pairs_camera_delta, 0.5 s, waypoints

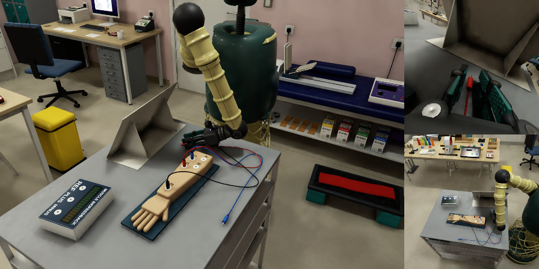R -62 28 1380, -92 22 32, 16 -53 83, 27. Base. Camera 800, -1 -84 -54

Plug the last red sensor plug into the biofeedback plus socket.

position x=-1 y=+2 z=+1 grip=-27 | base forward=+0 left=+0 turn_left=+0.0
